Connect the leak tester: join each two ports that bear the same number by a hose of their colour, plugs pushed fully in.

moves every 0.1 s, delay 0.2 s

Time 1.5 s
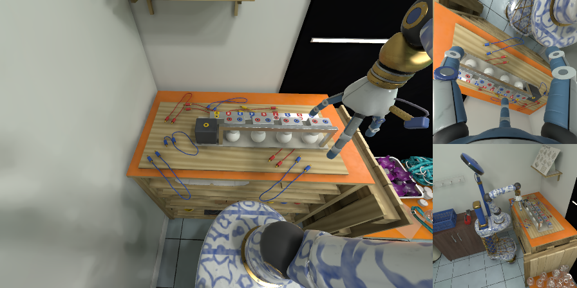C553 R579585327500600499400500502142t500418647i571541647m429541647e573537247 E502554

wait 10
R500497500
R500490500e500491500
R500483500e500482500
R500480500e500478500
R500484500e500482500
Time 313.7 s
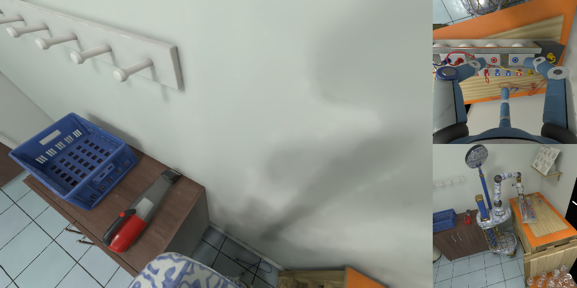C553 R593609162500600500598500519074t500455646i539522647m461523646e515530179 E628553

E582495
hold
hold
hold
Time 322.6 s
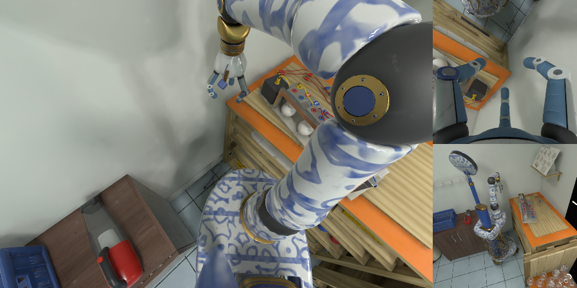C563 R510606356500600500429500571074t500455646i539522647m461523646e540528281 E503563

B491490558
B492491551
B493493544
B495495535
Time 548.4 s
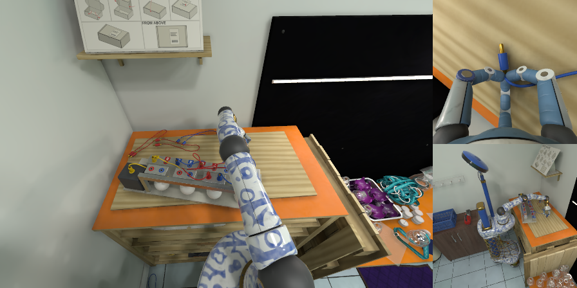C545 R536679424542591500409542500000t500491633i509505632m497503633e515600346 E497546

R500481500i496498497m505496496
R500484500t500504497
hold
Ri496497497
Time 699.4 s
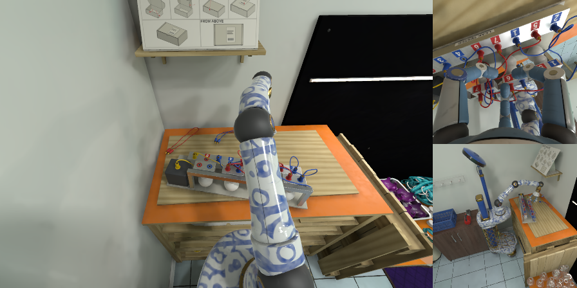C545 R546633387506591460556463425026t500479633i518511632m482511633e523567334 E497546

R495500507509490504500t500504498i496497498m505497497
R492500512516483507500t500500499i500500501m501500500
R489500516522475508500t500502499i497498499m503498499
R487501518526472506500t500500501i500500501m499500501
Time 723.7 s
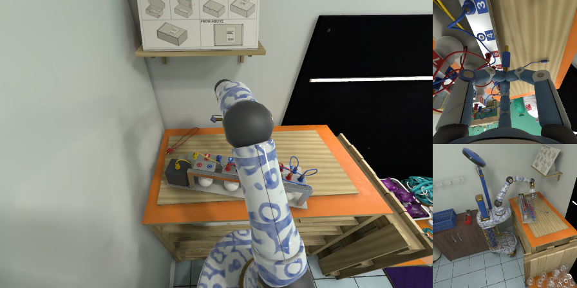C545 R520640393534593486574483565000t500492634i506505635m493504633e509564327 E497546

R503518479489504494500
R509509483496502498500
R507505490t500507495i491494493m508495494
Rt500506496i492495494m507495495
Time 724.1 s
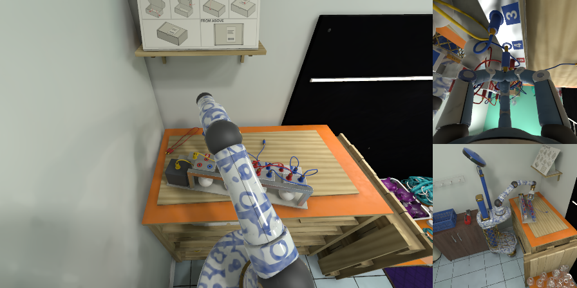C545 R516649384545579460578486561000t500493634i506505635m493504633e505576333 E497546

R501500499500500500500t500505497i494495495m506496496
hold
Rt500505496
hold
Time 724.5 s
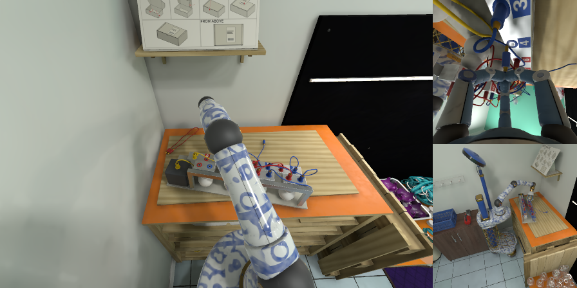C545 R518650382545579459578486561000t500492634i507505635m493505634e505575333 E497546

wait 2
R503499501
R505500503
R506502503
R505505502
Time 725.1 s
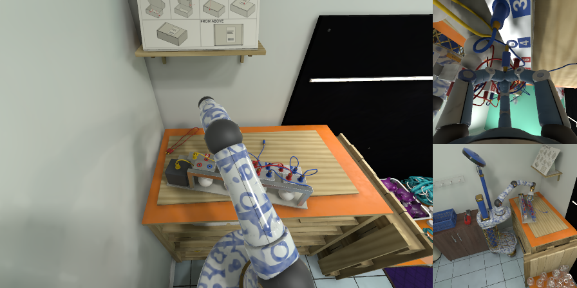C545 R518650383545579459578486561000t500492634i507504635m493504634e505575333 E497546

R505506499
R504506496
R505504493
R506501490
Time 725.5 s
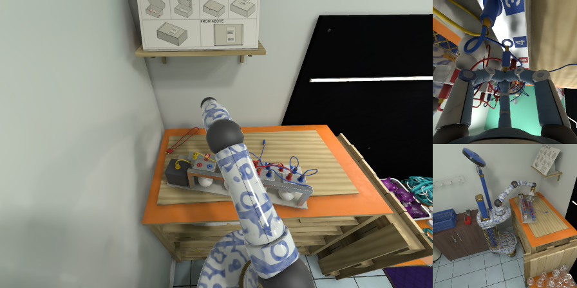C545 R521652383545579459578486560000t500492634i507504635m493504634e506575333 E497546

R507499489
R506497491
R501493498
R495490505
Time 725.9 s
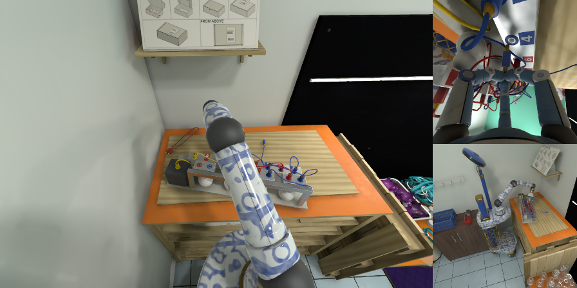C545 R523653379545579459578486561000t500492634i507504635m493504634e506571331 E497546

R490493508
R488497508
R489500506
R492501504
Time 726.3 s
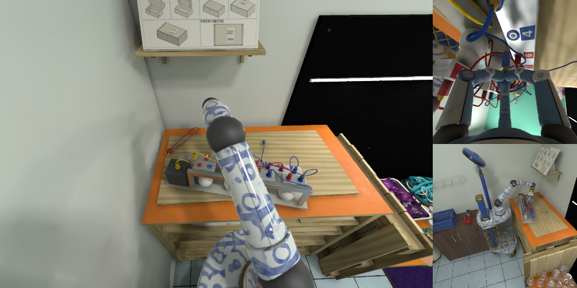C545 R521650381545579459578486561000t500492634i507504635m493504634e506573332 E497546

hold
hold
R500500500
hold
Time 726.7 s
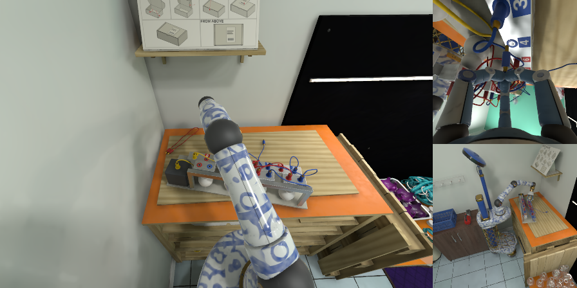C545 R518650382545579459578486561000t500492634i507504635m493504634e505575333 E497546

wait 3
R503502501
R505505501
R506506502
R506505501
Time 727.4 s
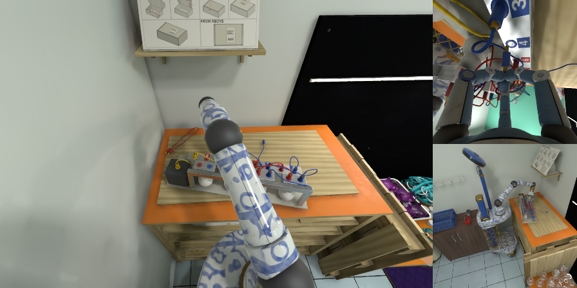C545 R519651383545579459578486561000t500492634i507504635m493504634e505575333 E497546

R505505500
R504504499
R503503498
R502502498
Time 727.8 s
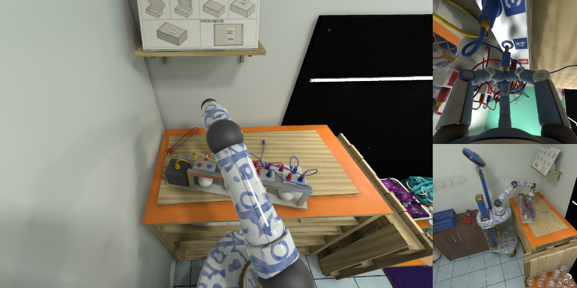C545 R521654383545579459578486560000t500492634i507504635m493504634e506576334 E497546

R500502499501500501500
R498502501502500502500
R497501501504500504500i493495494
R496501501505500505500t500506496i492495494m507496495
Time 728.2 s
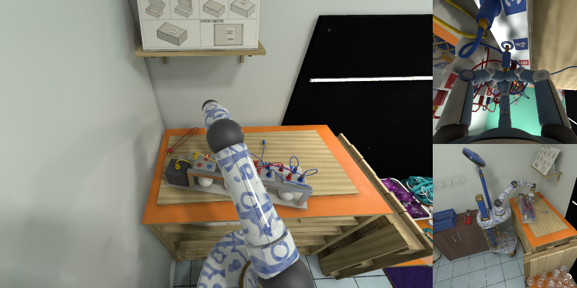C545 R521654383544580460579487560000t500492634i507504635m493504634e506575333 E497546

R494501501506500507500t500507495i491494493m508495494
R493501501508500509500t500508495i490494492m509494493
R493501501509500510500t500508494i489493491m510494492
R493501500508500509500t500509494i489492490m511493492
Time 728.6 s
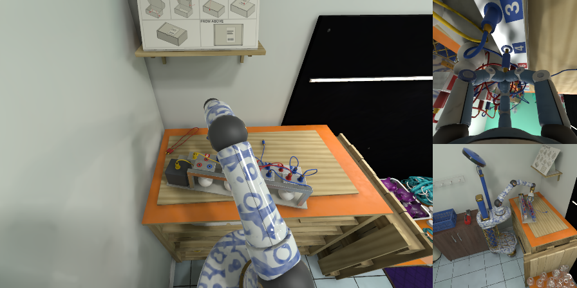C545 R519654384536588468580489559000t500492634i506505634m493504633e508568330 E497546

R496501500505500506500
hold
hold
R499501500
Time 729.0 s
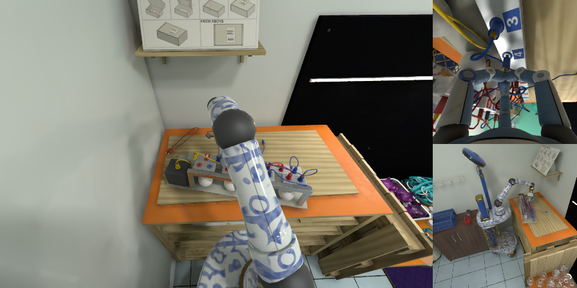C545 R517654384528593475581492558000t500493633i506505634m493504633e510563326 E497546

hold
hold
hold
R500504500
R500508500
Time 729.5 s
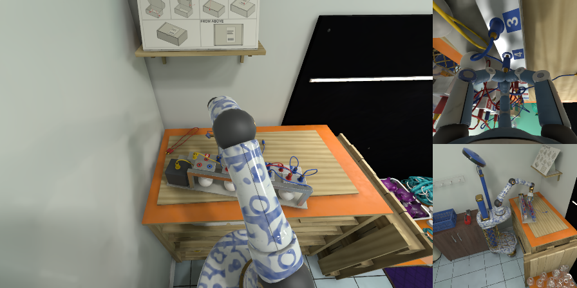C545 R517654384528593475581492558000t500493633i506505634m493504633e510563326 E497546

R500512499
R500514499m510494493
R501514498t500508495i489492491
R502515497
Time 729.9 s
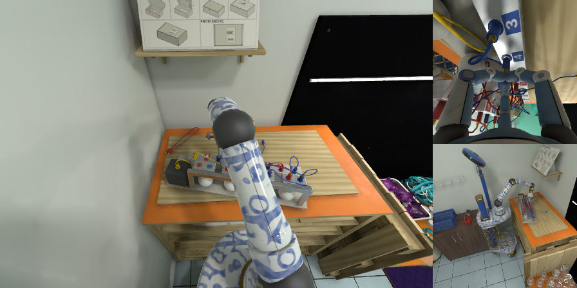C545 R517657384528593475581491558000t500493632i506505633m494504632e510563327 E497546

R501515497
R501512499
R501513499
R501514499
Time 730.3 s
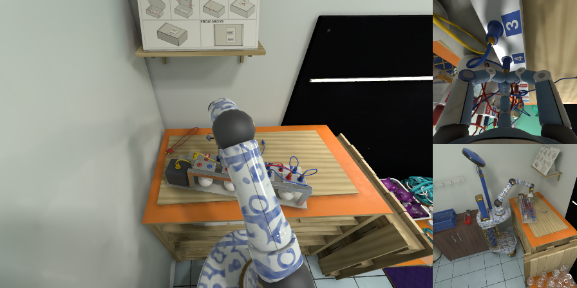C545 R517658384527593476581491558000t500493631i506506632m494504631e510564328 E497546

R501515499
hold
R501515499
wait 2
R501505500499500500500
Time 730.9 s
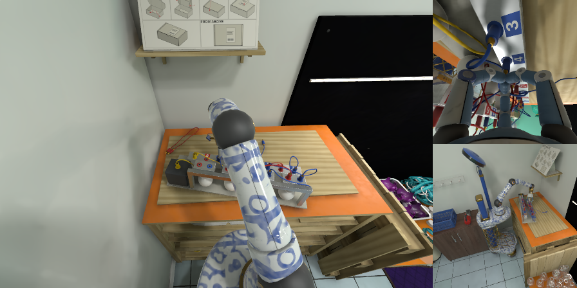C545 R517658384527593476581491558000t500494631i506506631m494504630e510564328 E497546

R501508499t500507497i490491494
R501506499498500499500t500503498i495495495m505497497
R501502499t500494500i504500499m496502500
R501501499t500489501i510504500m491505501
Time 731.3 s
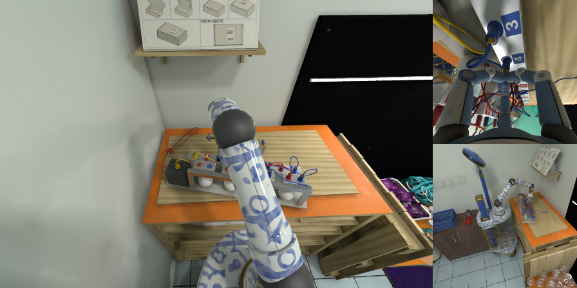C545 R517658384528593476581491558000t500493632i506506633m494504631e510563327 E497546

R501500499t500488502i511504501m490506502
R501499500500500500500t500490502i509504501m490506502
R500496501t500497500i503502500m493504501
R500488503m495503501
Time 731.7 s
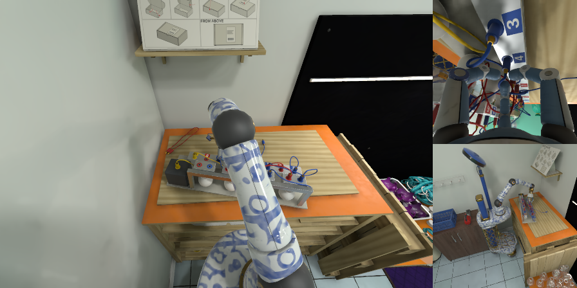C545 R518658383528593475581492558021t500480633i516509633m485509632e510563327 E497546

R499480504t500502500
R497474506t500501500m500500501
R495471509m502498500
R493471511m503498500
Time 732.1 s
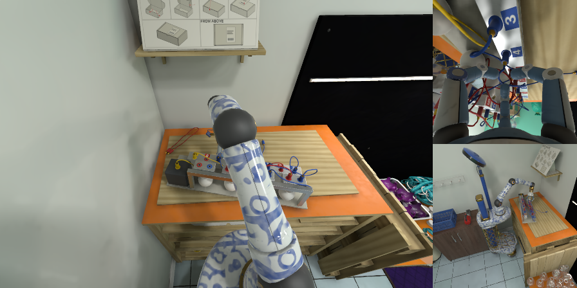C545 R517650385528593475581492558025t500481633i517510632m480511633e511562326 E497546

R491473511
R492480508
R494487505
R497494503
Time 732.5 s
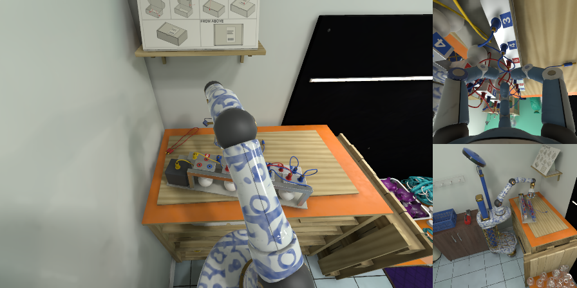C545 R513638389528593475581492558023t500481633i517510632m483510633e511563327 E497546

hold
hold
hold
R507501508507501503500t500501500i499499500m502499499
R516502518515502506500t500503498i496497498m505497497
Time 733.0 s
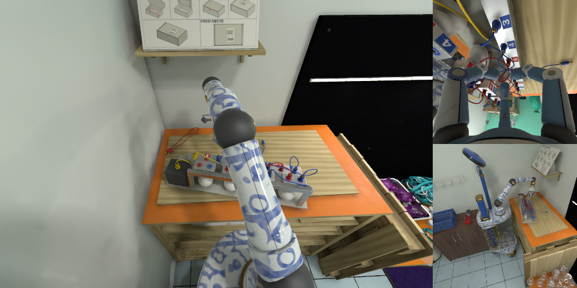C545 R512637390528593475581492558023t500481633i517510632m483509633e511564328 E497546

R528505529524504511500t500501500i499499500m502499499
R537510537530505514500t500503499i496498498m504498498
R545515538529506513500t500500501i501501501m498501501
R549520535525506509500
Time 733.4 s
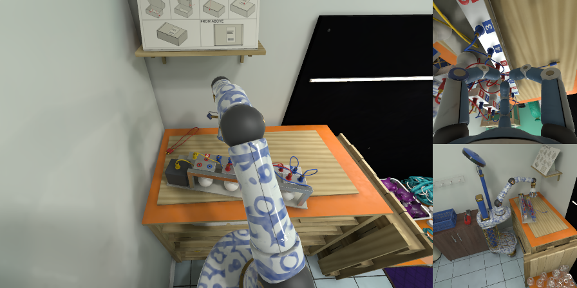C545 R521639401515599499585487552017t500483632i514508632m486508631e519555322 E497546

R550526529518505505500
R551531524513505502500i501500501
R552533522510505500500
R551533520508505500500
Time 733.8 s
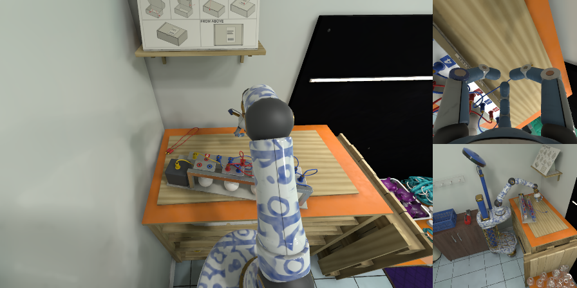C545 R541649416505596529590484540019t500483633i515509632m485509632e530556326 E497546

R547534518507505500500
R540535515507504500500
R526534510
R513530505502501500500
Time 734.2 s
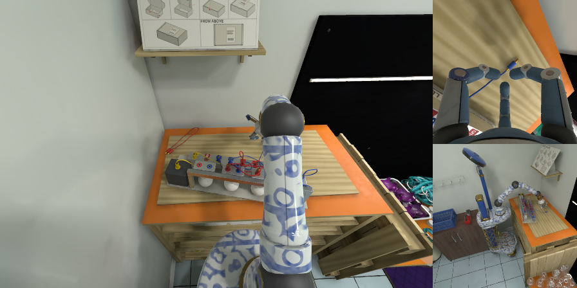C545 R562663425507592538593480531019t500483633i515509633m485509632e541565334 E497546

R504522502
R501514501
hold
R499502500
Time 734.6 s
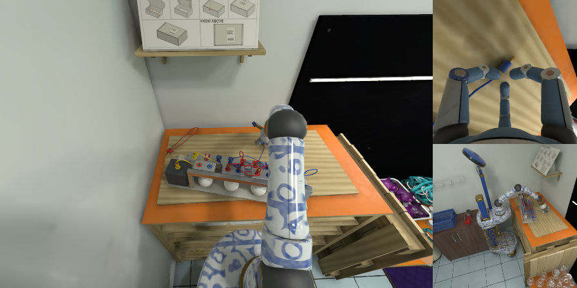C545 R567675427507591541594479529019t500483633i515509633m485509632e544571338 E497546

R499500499
hold
hold
hold
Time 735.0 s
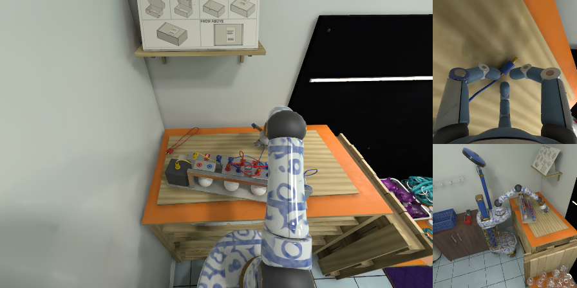C545 R567676427507591541594479529019t500483633i515509633m485509632e544571338 E497546

hold
R500500499501499499500
R501502497501497499500
R501502495500496500500
R501502495500495500500
R500502495500495500500
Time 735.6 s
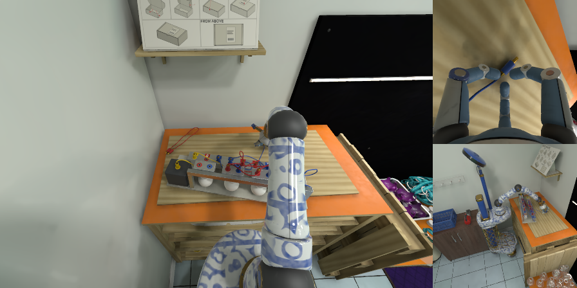C545 R567676426507590542593478531019t500483633i515509633m485509632e546570337 E497546

R501503495500496500500
R501505497
R501505499
R500504500
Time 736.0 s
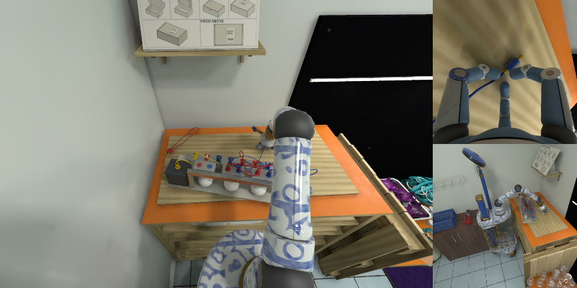C545 R567677424504590543590478537019t500483633i515509633m485509632e549570336 E497546

R500503500
R500503500
R499504500
R500499500i501501501
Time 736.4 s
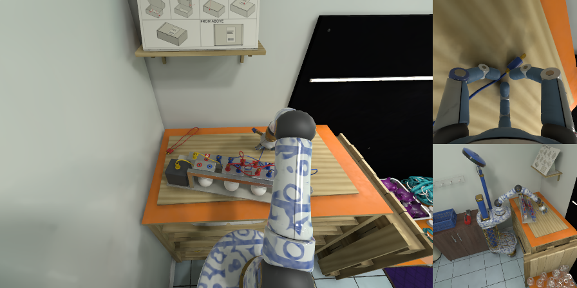C545 R567679424504590543590478537019t500483633i515508632m485509632e549571337 E497546

hold
hold
hold
hold
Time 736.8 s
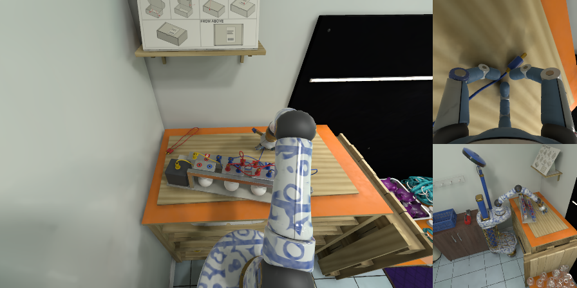C545 R567679424504590543590478537019t500483633i515509632m485509632e549571336 E497546

hold
R499500500t500504500i496498500m504498500
Rt500502499i497498499m502499499
Rt500504498i494497497m505497497
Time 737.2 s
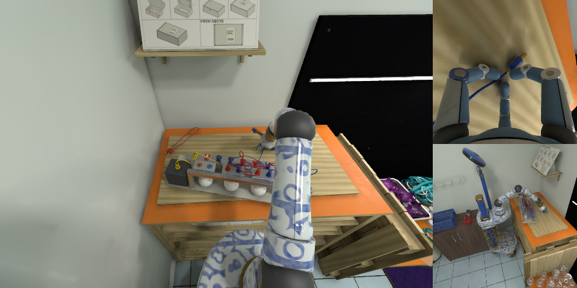C545 R567679424504590543590478537019t500483633i515509632m485509632e549571336 E497546

Rt500506496i492495494m508495495
Rt500506497
Rt500498502i503501503m497502503
Rt500497503i505503505m496503504
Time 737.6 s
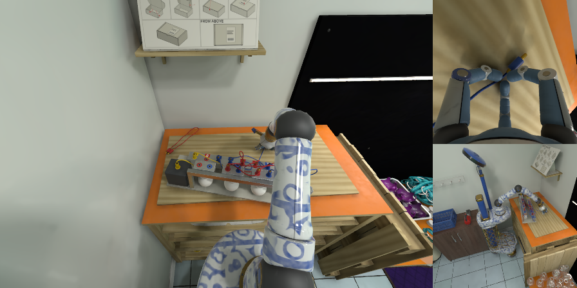C545 R567679424504590543590478537003t500489630i508504628m492505629e549571337 E497546

R500501500t500497503
hold
R500501500
Rt500505500i497498501m504498501
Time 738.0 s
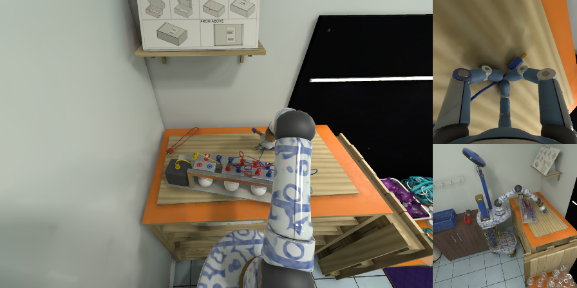C545 R567679424504590543590478537010t500487632i511506632m489507632e549571337 E497546

hold
Rt500505500i496498501m504497500
Rt500505500i496498501m505497500
Rt500505500i496498501m505497500
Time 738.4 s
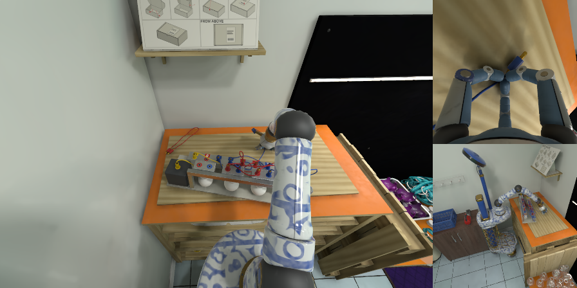C545 R567679424504590543590478537002t500491633i508504632m492505633e549571337 E497546

R500501501t500506499i496497500m505497499
R500500501t500507498i495496499m507496498
R500497501t500503498i494496499m503498498
R500492501t500506495i494496495m507495494
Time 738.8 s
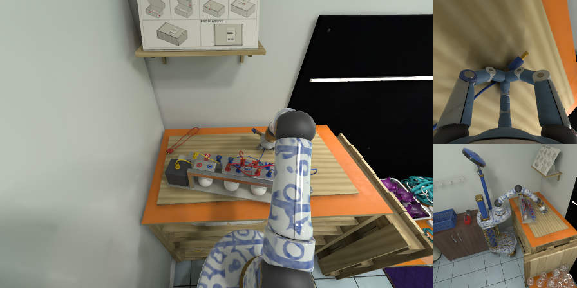C545 R567679424504590543590478537000t500493635i506504634m493504635e549571337 E497546

R500487500t500509493i490494492m511493491
R500483499t500512491i488493489m514492488
R501481500
R501484500t500511492
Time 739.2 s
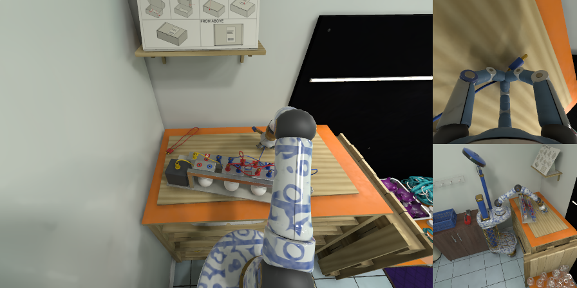C545 R567675424504590543590478537000t500493635i505504635m493504636e548568335 E497546

hold
hold
hold
hold
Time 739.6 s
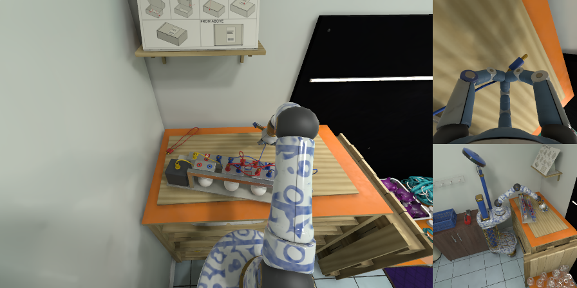C545 R567670424504590543590478537000t500494635i505504634m493504636e548566334 E497546

hold
R495493498503495497500
R489484496506489493500
R482474492509481487500
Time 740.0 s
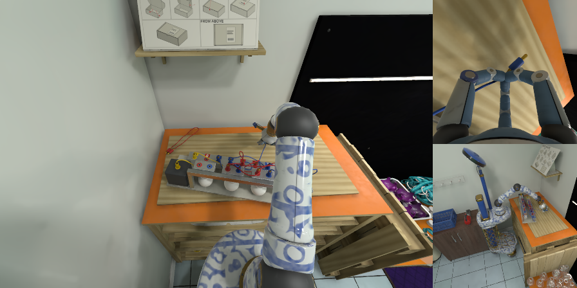C546 R566669424504590544589476539000t500494635i505504634m493504636e547564332 E497546

R474466489511474482500
R468461487511471479500
R464462486509470478500
R460464486506470477500
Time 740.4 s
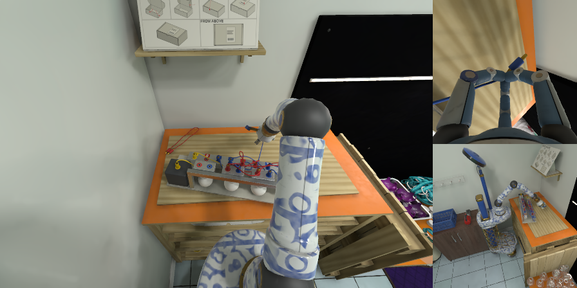C545 R556655420507580560561449561000t500494635i505504634m493504636e544552321 E497546

R458465485503470476500
R455467484500469476500
R453469483497469476500
R453471481495469477500
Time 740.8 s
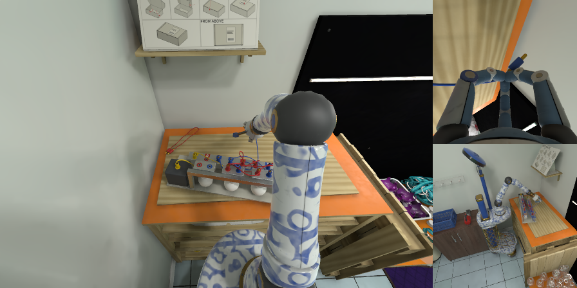C545 R538639413504573568506432573000t500494635i505504634m493504636e534542308 E497546

R453473479494469477500
R456475475494469477500
R459477472493469478500
R462479466491468478500
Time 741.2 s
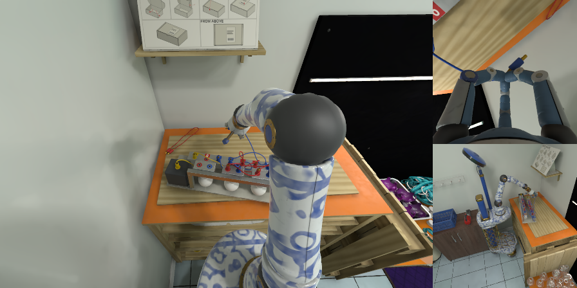C545 R518628403499578563449445567000t500494635i505504634m493504636e529536295 E497546

R466483462489469478500
R469487459489470477500
R472491457490471476500
R478499458494475472500
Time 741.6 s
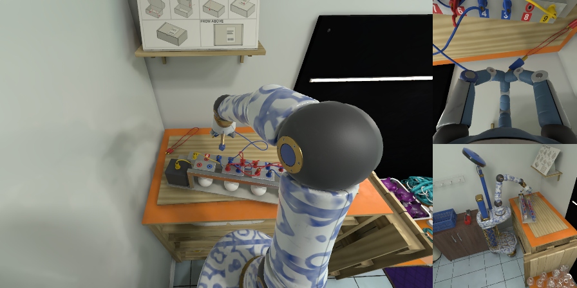C545 R503620386500585552410477537000t500494635i505504634m493504636e530533285 E497546

R484506462499480469500
R489515471501487472500
R493522480502492477500
R497519490502496487500
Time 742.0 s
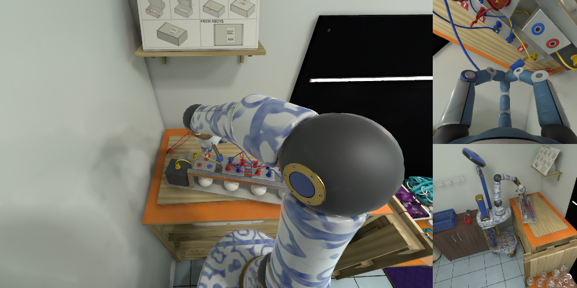C545 R496622370521583552402519508000t500494635i505504634m493504636e528533281 E497546

R499512497
R501506499
hold
hold
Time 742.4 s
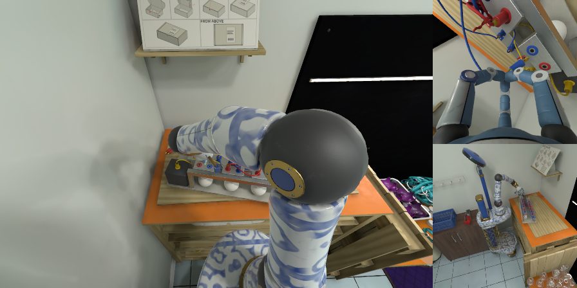C545 R495628368528579555405531505000t500494635i505504634m493504636e524534283 E497546

hold
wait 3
R501502498
R502504496
R502505496
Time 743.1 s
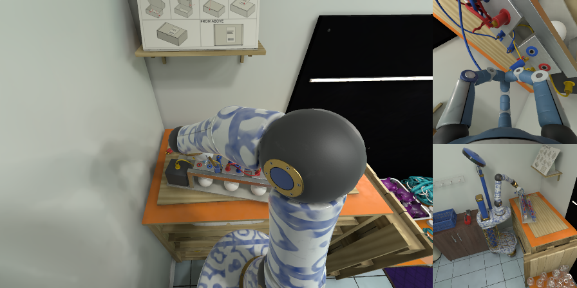C545 R496628368528579555405530505000t500494635i505504634m493504636e524534283 E497546

R501506497
R501505499
R500504501
R499503502
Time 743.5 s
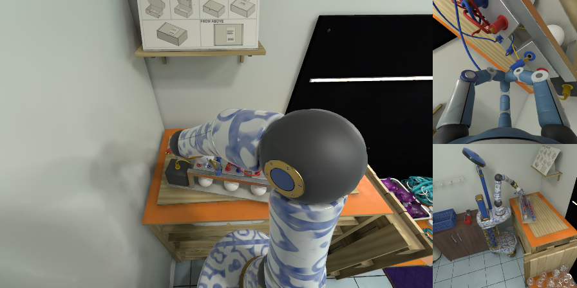C545 R496630366528579555405530505000t500494635i505504634m493504636e524534284 E497546

R499503502
R499503500499500500500
R499502497497500501500
R498500496495500502500
